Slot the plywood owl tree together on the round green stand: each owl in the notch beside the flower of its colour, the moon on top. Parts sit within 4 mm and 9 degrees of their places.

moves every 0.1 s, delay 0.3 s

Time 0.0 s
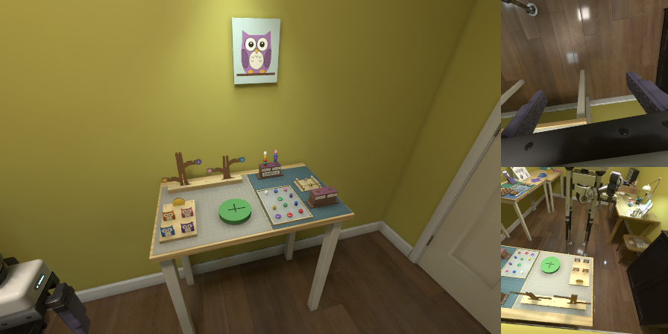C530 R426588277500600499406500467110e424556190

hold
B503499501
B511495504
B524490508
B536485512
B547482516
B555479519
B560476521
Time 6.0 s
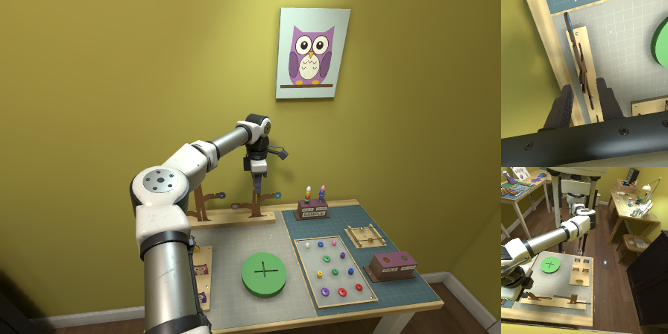C530 R503614400500600500512500401033e460560321

hold
R500503500
R500500500
hold
hold
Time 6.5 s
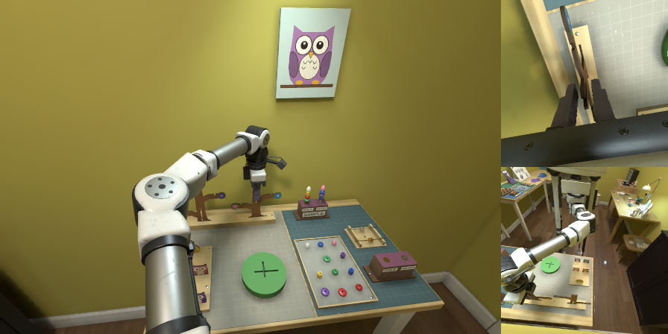C530 R503623400500600500512500401013e459564321

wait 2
R500488500
R500474500
R500458499
R500453495
R502465477
R503485457500501500500
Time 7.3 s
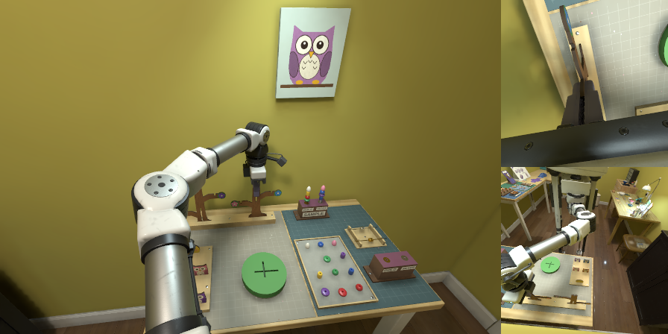C530 R503618400500600500512500401004e460562321

R503501445
R503507442499501499500e461499476
R504509442499501499500e464505478
R504509442499502499500e468504478
R504508442
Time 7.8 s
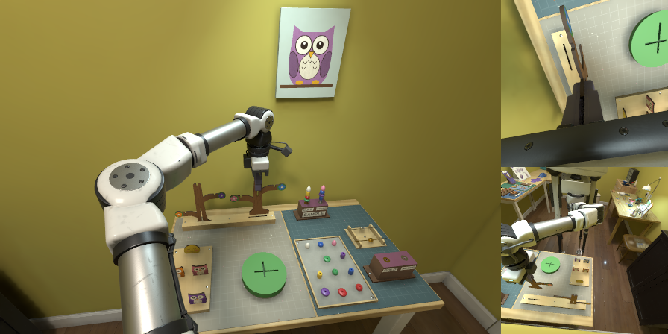C530 R504605386499600501511501401004e451552313

R505509442499501500500e475506480
R504510445499501500500e476515484
R504512451
R502514467
R502516483
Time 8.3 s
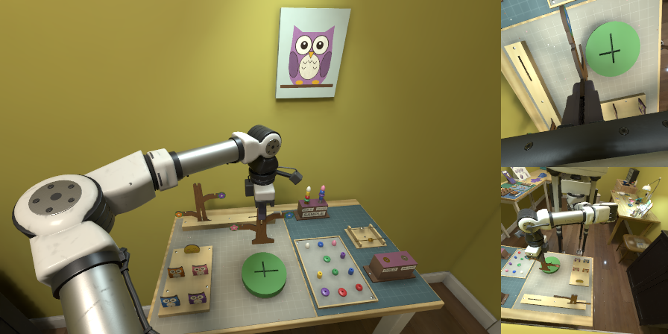C530 R506609358500600501509501400004e435553302

R501512494
hold
R500501500
hold
hold
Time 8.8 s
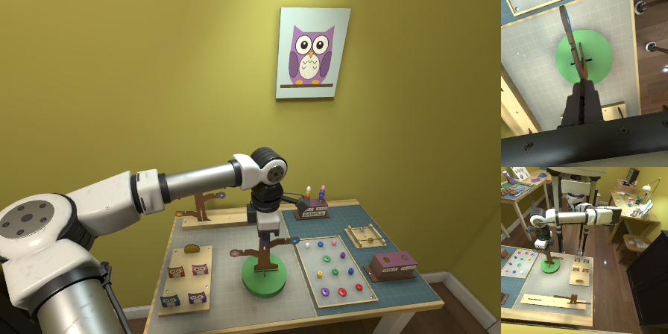C530 R507615343500600500508500400004e429558298

R501501501
R501502501
R501503501
R500504500
hold
R500501500
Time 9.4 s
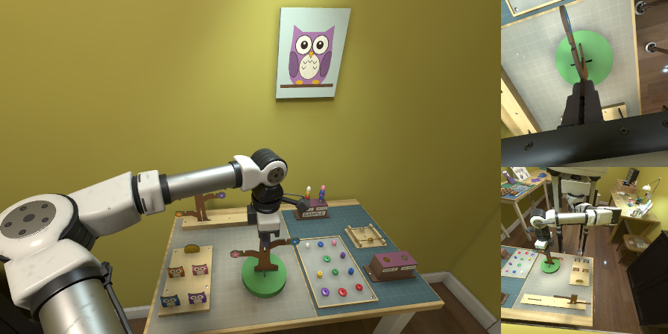C530 R508616343500600500508500400004e429558298

hold
hold
R500501500
R500502500
R500504500
R500506500
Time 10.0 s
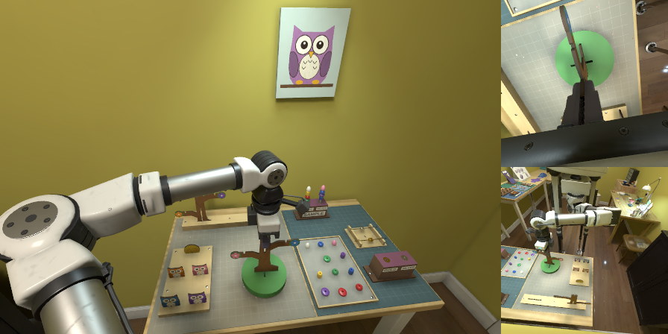C530 R508617343500600500508500400004e429559298

R500509500
R500512500
hold
R499512500
hold
